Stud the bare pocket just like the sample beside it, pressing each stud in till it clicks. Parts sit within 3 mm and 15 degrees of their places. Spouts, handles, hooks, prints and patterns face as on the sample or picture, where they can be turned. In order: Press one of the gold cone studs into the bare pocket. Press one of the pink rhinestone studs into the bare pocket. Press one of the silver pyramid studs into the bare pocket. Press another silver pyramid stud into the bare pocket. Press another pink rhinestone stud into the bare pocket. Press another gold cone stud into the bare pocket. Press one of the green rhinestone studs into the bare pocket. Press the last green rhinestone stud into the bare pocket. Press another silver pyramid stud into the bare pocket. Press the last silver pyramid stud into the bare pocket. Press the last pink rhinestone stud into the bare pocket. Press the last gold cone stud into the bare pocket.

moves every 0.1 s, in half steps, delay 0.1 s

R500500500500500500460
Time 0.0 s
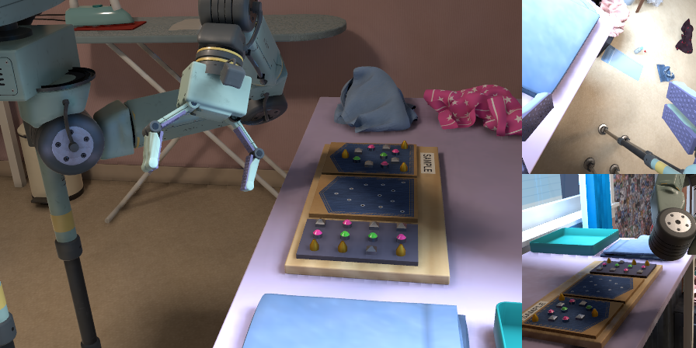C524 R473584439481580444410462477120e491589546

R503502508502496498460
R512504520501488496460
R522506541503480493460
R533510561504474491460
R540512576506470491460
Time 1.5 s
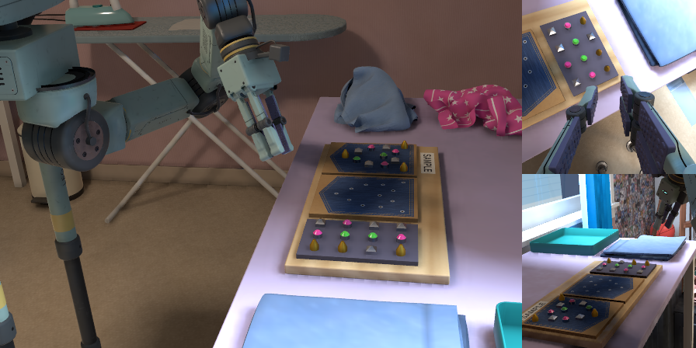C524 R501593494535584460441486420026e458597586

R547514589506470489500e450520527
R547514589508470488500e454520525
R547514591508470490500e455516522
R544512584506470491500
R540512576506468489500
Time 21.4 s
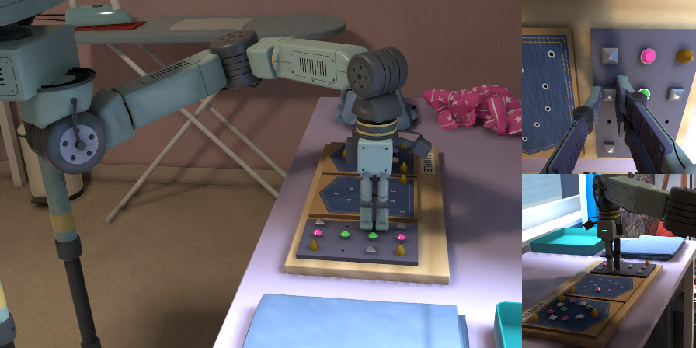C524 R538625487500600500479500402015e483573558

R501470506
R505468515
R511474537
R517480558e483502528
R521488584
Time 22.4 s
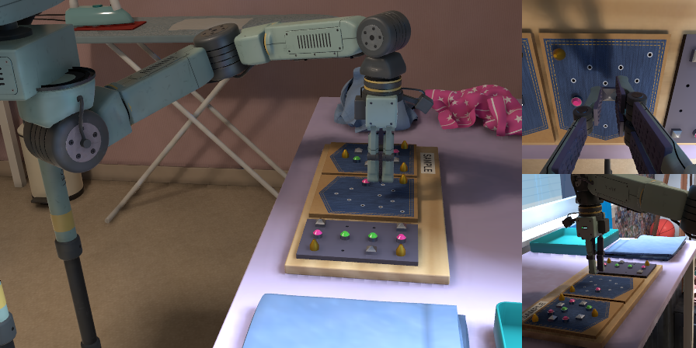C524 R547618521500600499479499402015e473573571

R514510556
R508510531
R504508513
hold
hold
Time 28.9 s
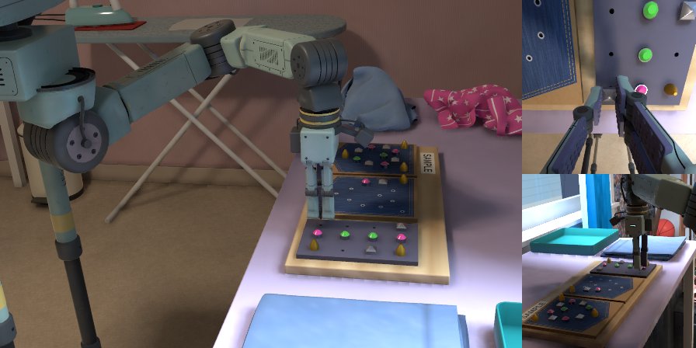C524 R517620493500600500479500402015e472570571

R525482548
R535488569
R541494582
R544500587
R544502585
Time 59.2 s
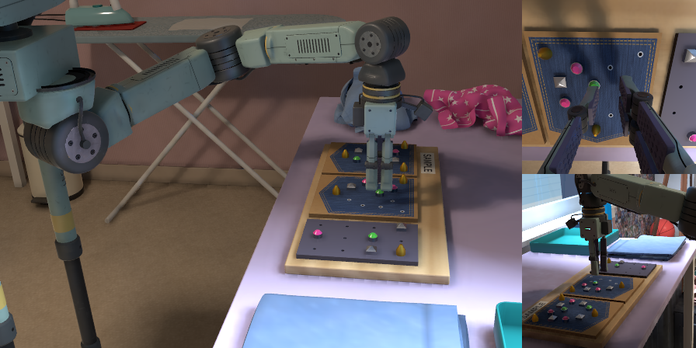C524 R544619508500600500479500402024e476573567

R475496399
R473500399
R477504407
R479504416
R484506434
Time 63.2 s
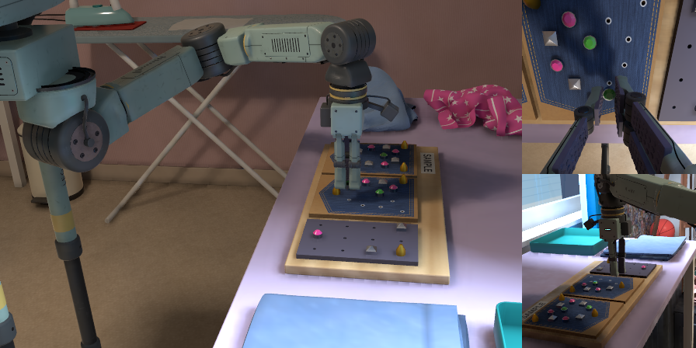C524 R531620515500600500479500402013e467573577

hold
R502516498
R504530497
R502530498
R500520500
R500518500
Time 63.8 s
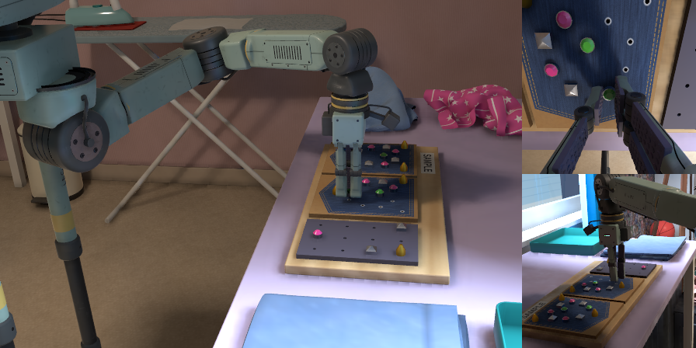C524 R531625514500600500479500402013e467576577

R500522500
R500522500
R500528500
R500528500
hold
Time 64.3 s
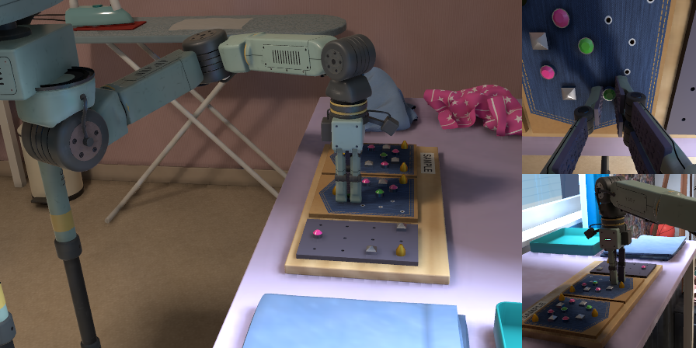C524 R531627514501600500479500402014e467577578

hold
R500516498
R500508498
R500502498
R500498500
R500496500
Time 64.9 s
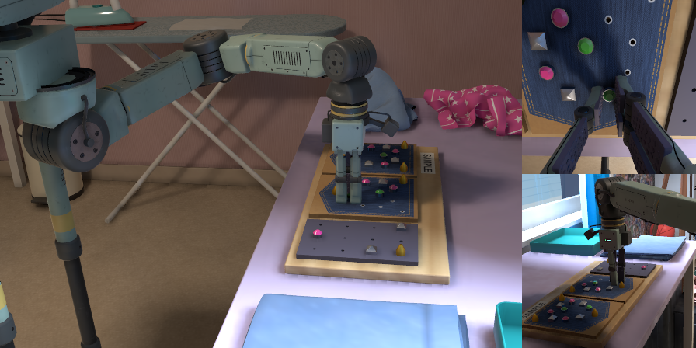C524 R531627514500600501479501402013e467576577

hold
hold
R500496498500500500510
R500496498500500500507
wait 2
R500496500
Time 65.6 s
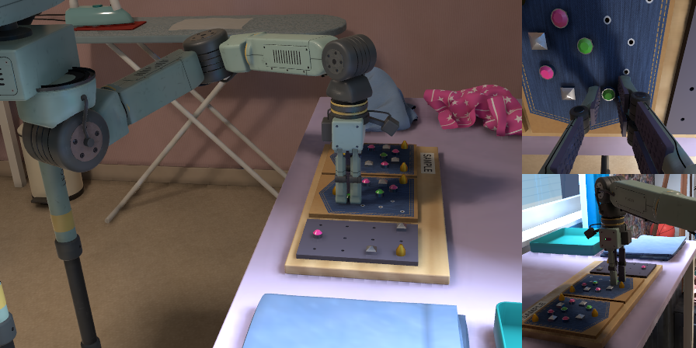C524 R531626514500600500479500402020e467576577

R500486500
R502476498
R505470493
R511472482500500500504
R520478466
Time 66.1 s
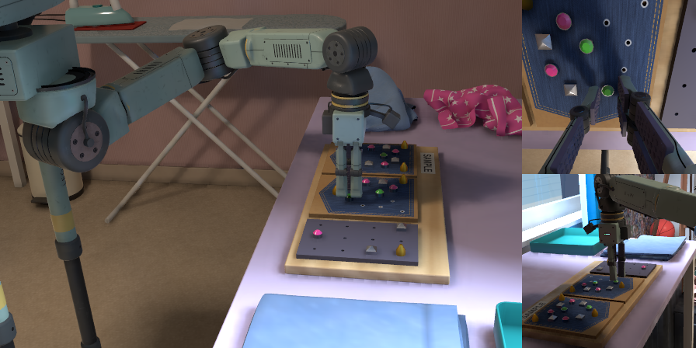C524 R532621513500600500479500402021e469573575

R531486450
R541492434
R543498425e553504435
R543502425
R542504429
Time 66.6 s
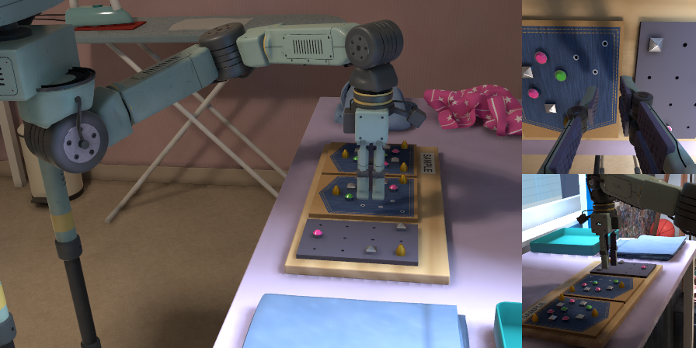C524 R541618498499600500479500402024e481572560

R539504436
R530504452
R519506470
R509506484
hold
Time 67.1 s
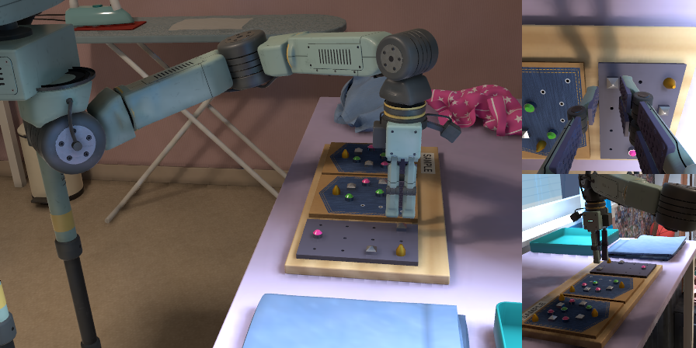C524 R549620485500600501479500402024e488573549

hold
R500500502
hold
R500508502
R500522502
R500530502
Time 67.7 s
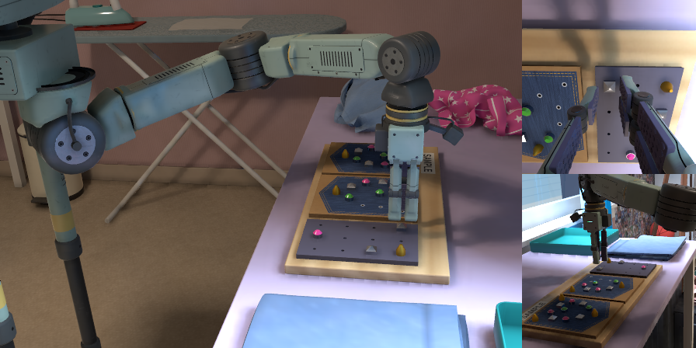C524 R549621485500600500479500402025e488574550

R500526500
R498518498
R498510498
R500504500500500500475
hold
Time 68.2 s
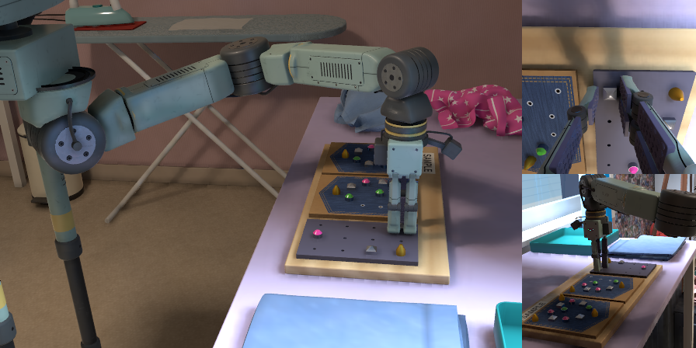C524 R549626485500600500479500402024e488576550

hold
R500498500
hold
hold
R500494500
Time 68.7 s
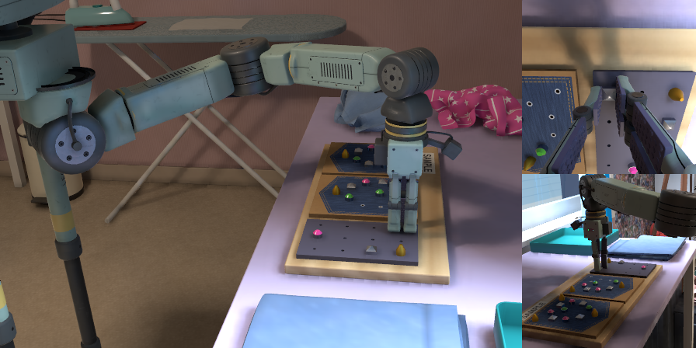C524 R549626485500600500479500402015e488576550

R500484500
R501474504
R500468510
R500470522
R501476540
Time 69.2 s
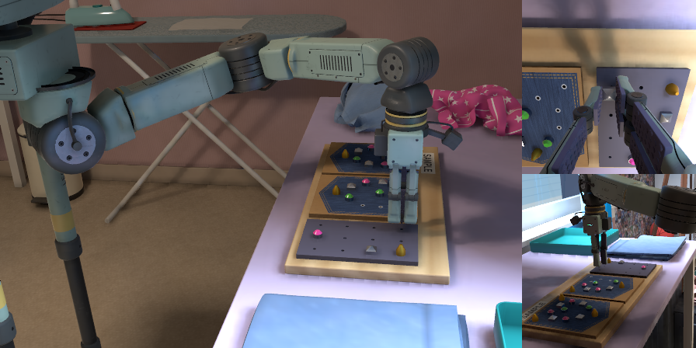C524 R549621486500600500479500402015e487573551

R503486562
R505494580
R503500583
R503504575
R503508558
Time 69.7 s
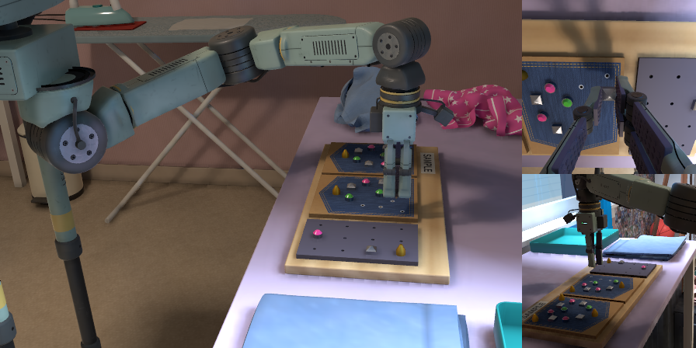C524 R550618504500600500479500402015e480572562

R501510536
R499508518
R501504508
hold
hold
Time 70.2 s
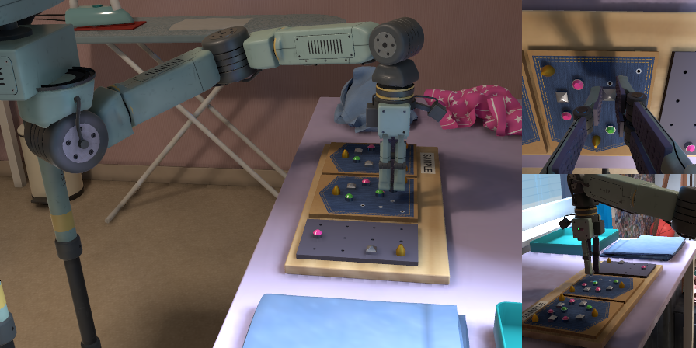C524 R550620511500600500479500402015e479573564

R500500498
hold
R500502498
R502514498
R501526496
R501528496
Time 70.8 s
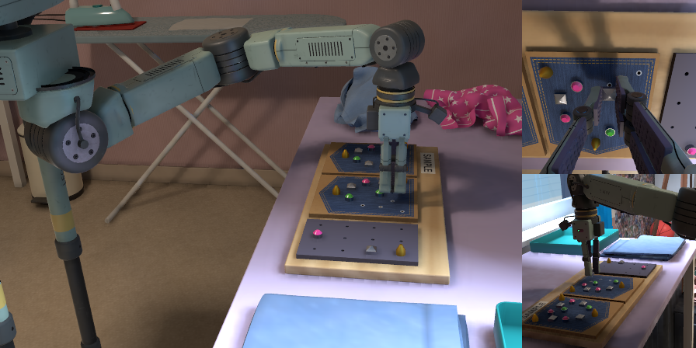C524 R550622511500600501479501402015e479574564

R500522498
R500520500
R500522500
R500522500
R500528500
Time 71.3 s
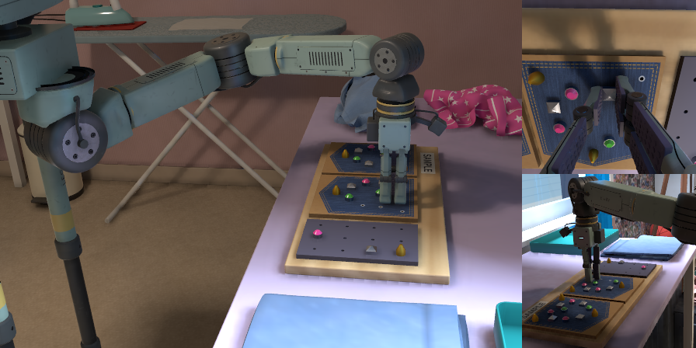C524 R550626511501600500479501402015e479576565

hold
R500528498
hold
hold
R500516500
R500508498
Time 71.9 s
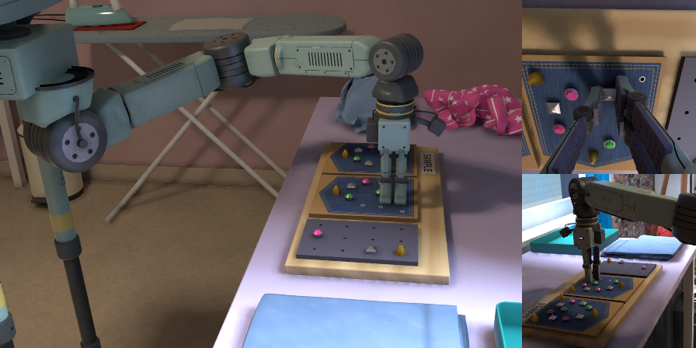C524 R550626511501600501480501402015e479576565

R500502498
R500496498
hold
hold
hold
R500494498498502500510
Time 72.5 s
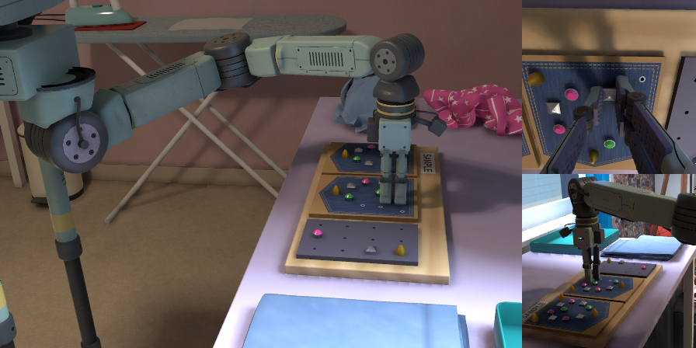C524 R550626511500600501480501402015e479576565

R500494498498502500505
hold
hold
R500496502
R500488502
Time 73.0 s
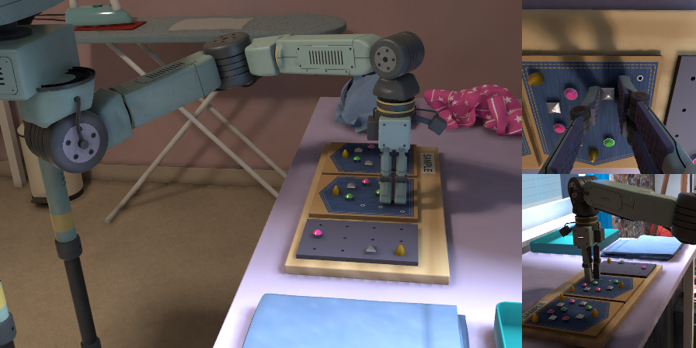C524 R550625510500600500479500402020e479576565

R498478498
R496474491
R492476479500500500504
R485480462
R477486441
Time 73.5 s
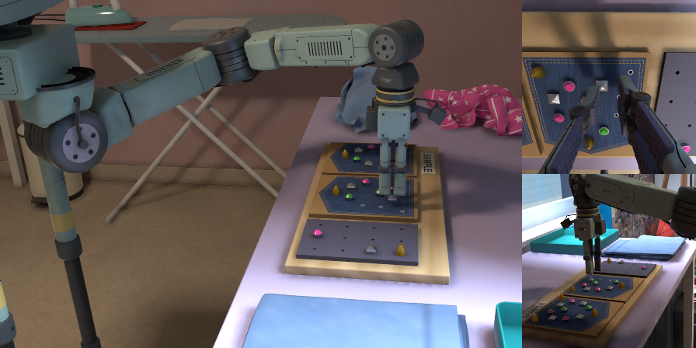C524 R549619506500600500479500402024e479573563

R470492424e517496472
R468498416e522500465
R466500415e522498463
R466500413e523496459
R466502415
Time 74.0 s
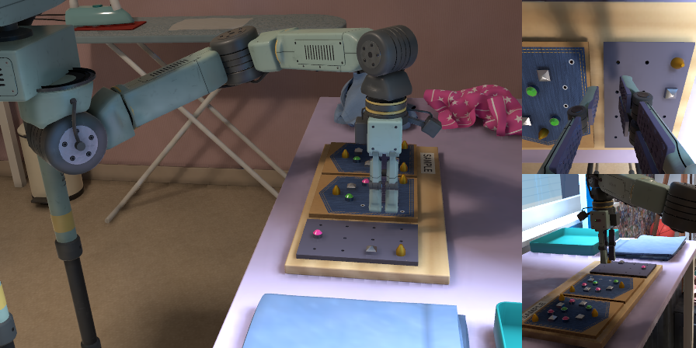C524 R540618485500600500479500402024e485571554

R469504420
R473504430
R478504445
R486506466
R493506483
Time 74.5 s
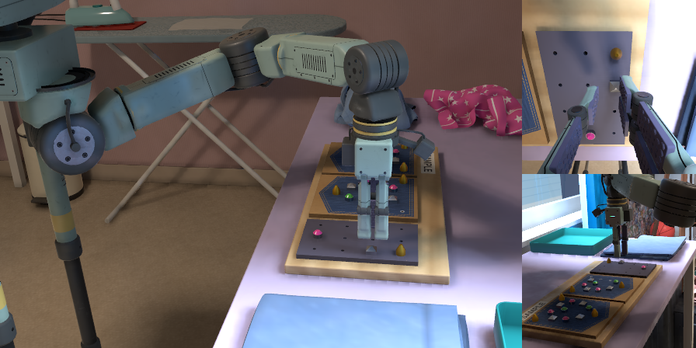C524 R534619468500600500479500402024e489571546

hold
hold
hold
R502516502
R502528502
R500532502
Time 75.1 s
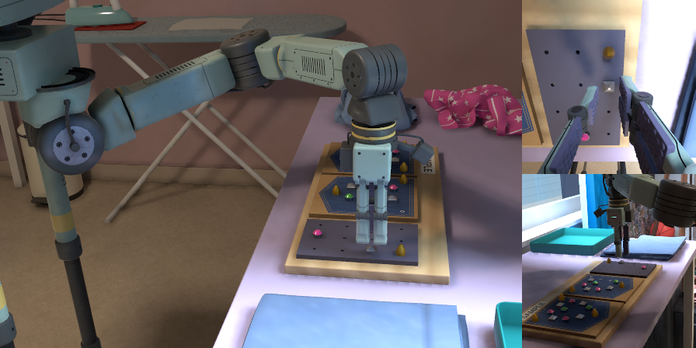C524 R534622467500600500479500402024e489572546

R500522502
R500514500
R500508500500500500476
hold
R500498500
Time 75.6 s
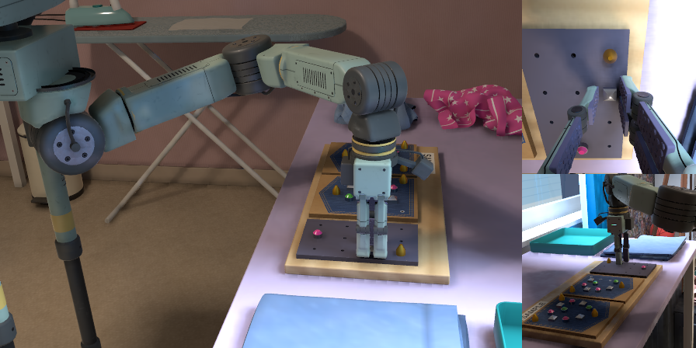C524 R534626468500600500479500402021e489574546

hold
hold
hold
R500498500
R500490500
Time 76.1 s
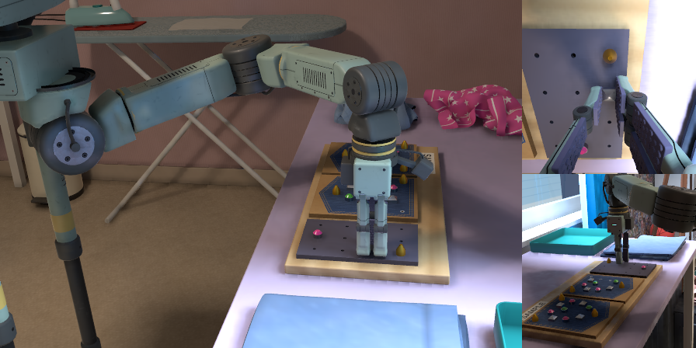C524 R534626468500600500479500402015e489574546

R500480502
R499470506
R501468514
R503472536
R504482558
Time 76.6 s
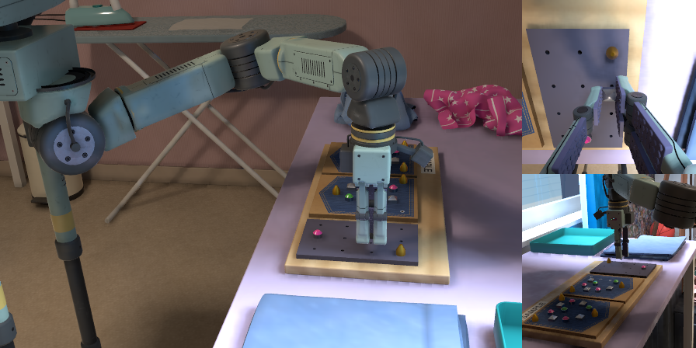C524 R534620470500600500479500402015e488571548

R505488580
R505494597
R507498606
R506502602
R506506590e467514551
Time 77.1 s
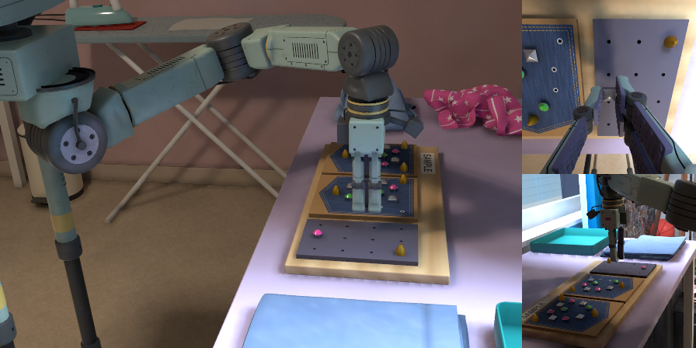C524 R535618493500600499479499402015e478571564

R506508576
R504510554
R502510534
hold
R501504504
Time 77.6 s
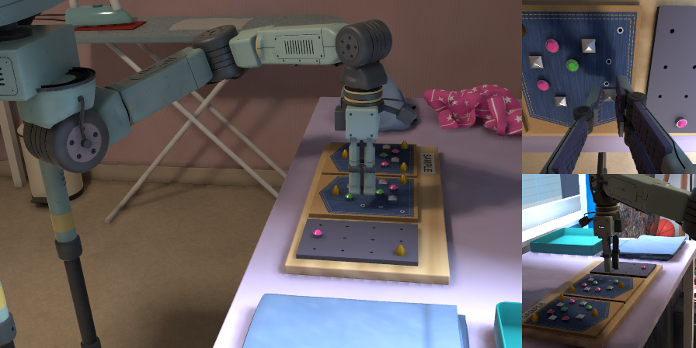C524 R536620508500600500479500402015e473574571

hold
hold
R502514498
R504526497
R502528498
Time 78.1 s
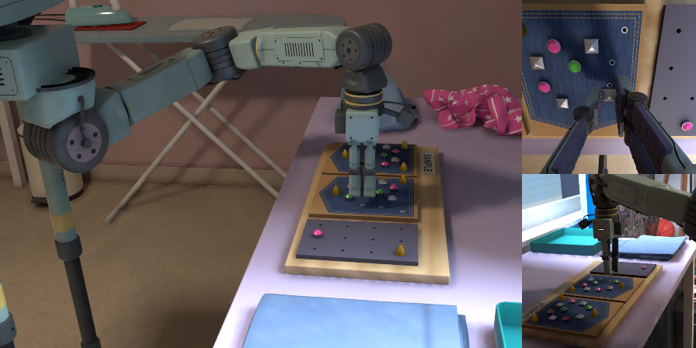C524 R537623508500600500479500402015e473575571

R500520498
R500518500
R500520500
R500522500
R500526500
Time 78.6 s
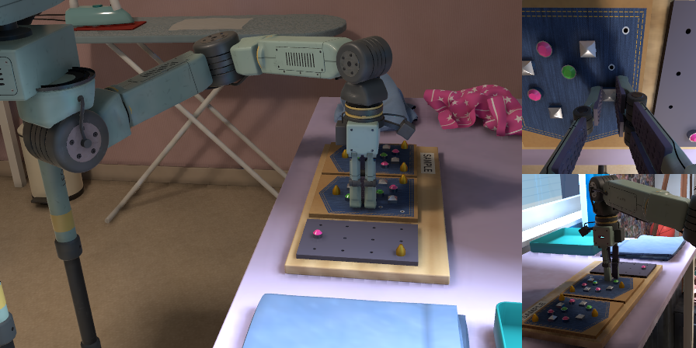C524 R537626508501600500479500402015e473577572

R500528500
hold
hold
R500516500
R500506500
R500500500
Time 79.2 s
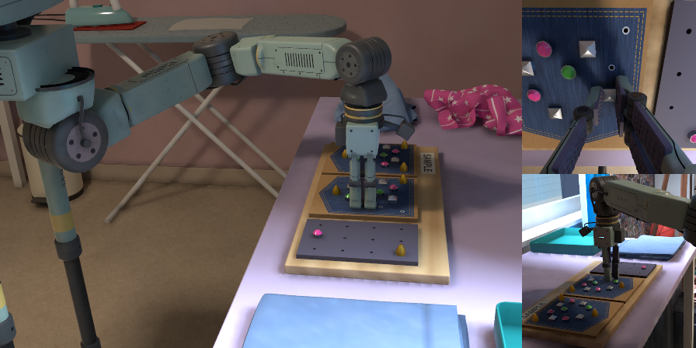C524 R537626508501600500479500402015e473577572

R500496500
R500494500
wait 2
R500494500500498500510
R500494500500498500505
R500496500500500502500
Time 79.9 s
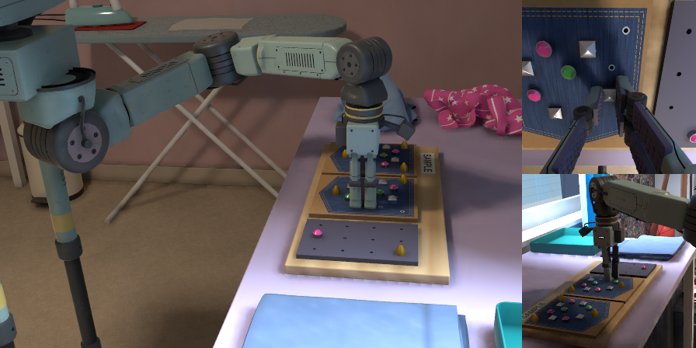C524 R537626508501600500479500402019e473576572

R500502500
R500498500
R498488500
R497478496
R495472493
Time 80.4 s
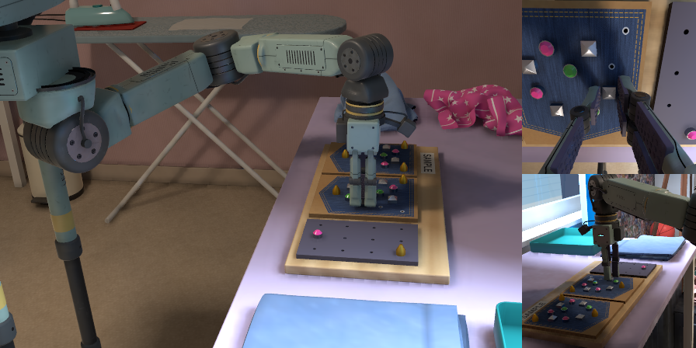C524 R536624508500600500479500402020e473575571

R485474482500500500504
R474480470
R462488456
R451494444
R444496437
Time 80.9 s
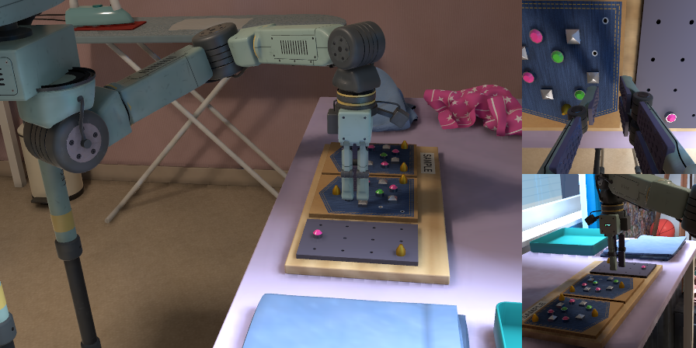C524 R530619500500600500479500402024e474571569

R441498435
R446502441e515498481
R451504444e516500479
R464506458e513500483
R477508474e508500488
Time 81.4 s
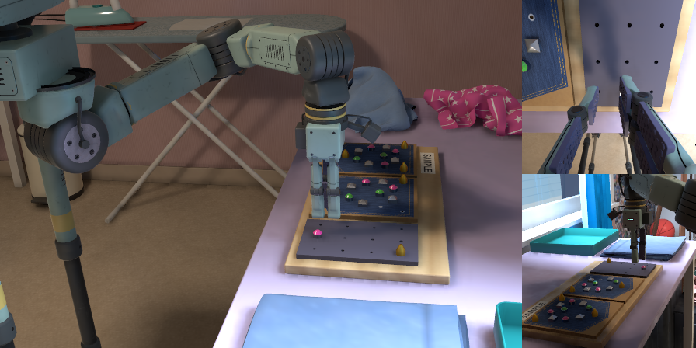C524 R516619485500600500479500402024e477570565

R490506488e505500493
R495504495e502502498
Re502504500
hold
hold
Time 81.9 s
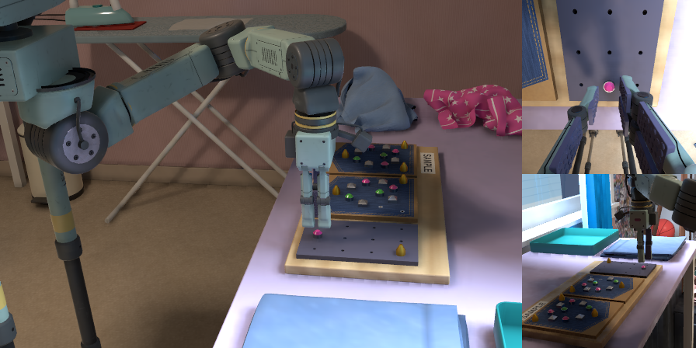C524 R514620482500600500479500402024e478570564

R500516500
R500528500
R500530500
R500524500
R500516500
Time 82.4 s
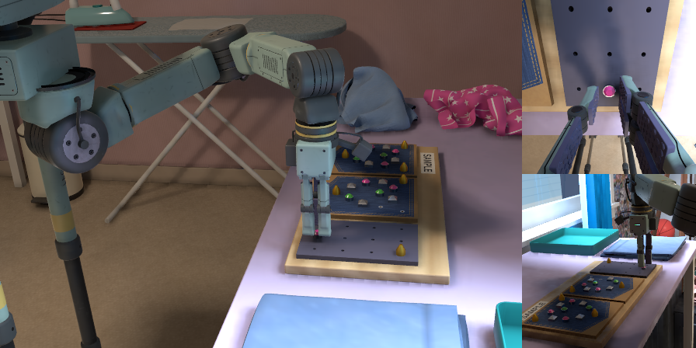C524 R514625482500600500479500402024e478573565

R500508502500500500476
hold
R500498500
hold
hold
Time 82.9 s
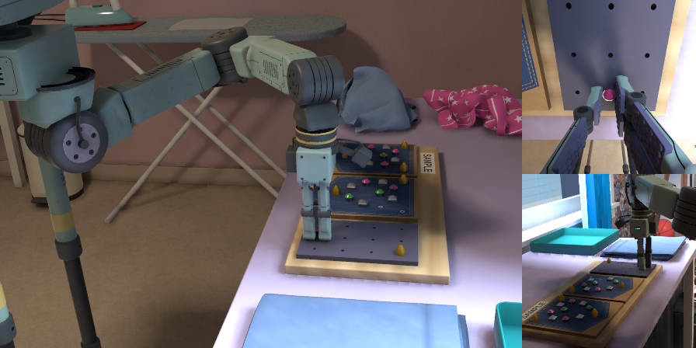C524 R514626482500600500479500402014e478573565

hold
R500498500
R500490500
R500478500
R505470503
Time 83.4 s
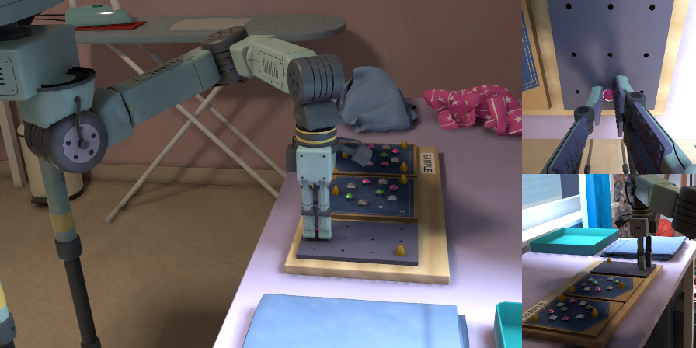C524 R514625482500600500479500402014e478572565

R512468510
R526474522
R543482533
R559490546
R572494558
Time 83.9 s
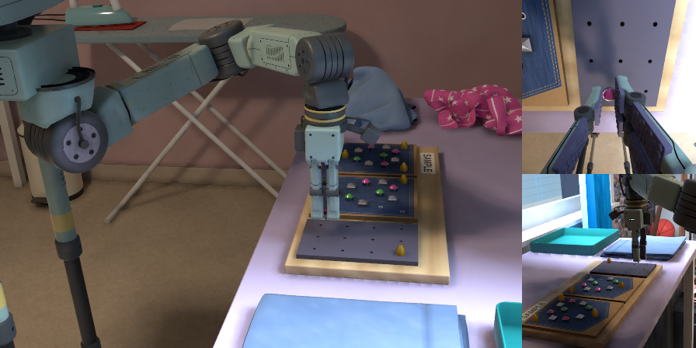C524 R521618487500600500479500402014e477570566

R576498561
R574502558
R569506553
R559508546
R540510529
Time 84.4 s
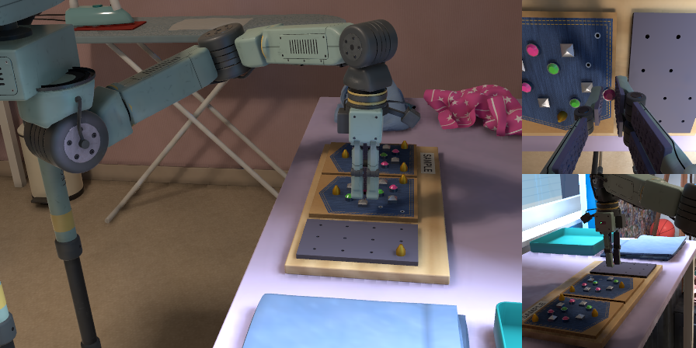C524 R539618503499600499479499402014e477573566

R521510516
R510506508
hold
hold
hold
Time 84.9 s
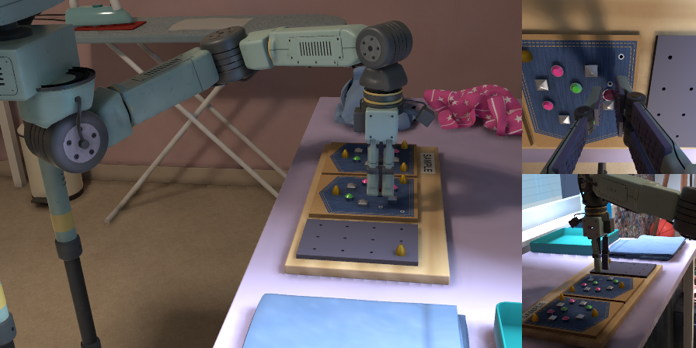C524 R544620506500600500479500402014e478573566

R502514498
R501528496
R501530496
R500522498
R500518500
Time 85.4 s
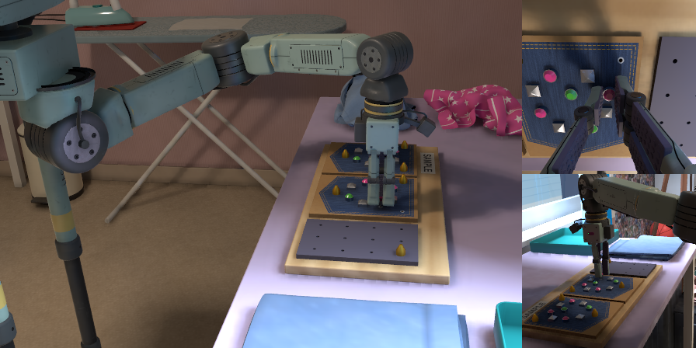C524 R544625506500600500479500402014e478576566

R500520500
R500522500
R500526500
R500528500
hold
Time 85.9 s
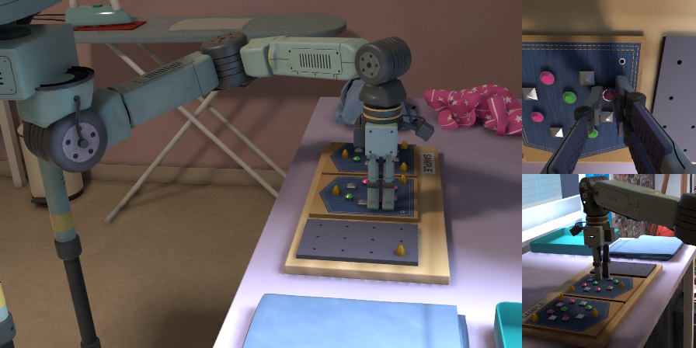C524 R544627506501600500479500402014e478577566

hold
R500516498
R500506498
R500502498
R500496498
hold
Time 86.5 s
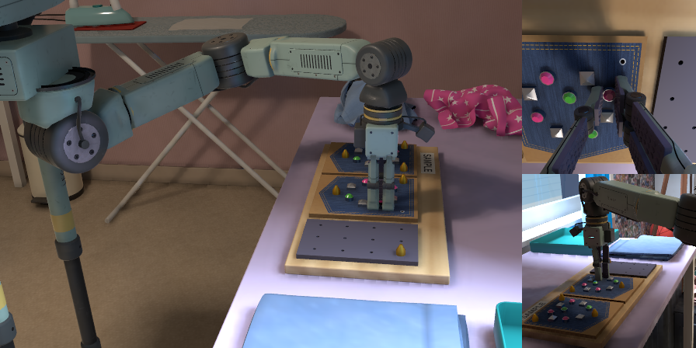C524 R544627506500600500479500402013e478576566

R500494498
hold
hold
R500494498500500500510
R500494498500500500506
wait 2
R500496502
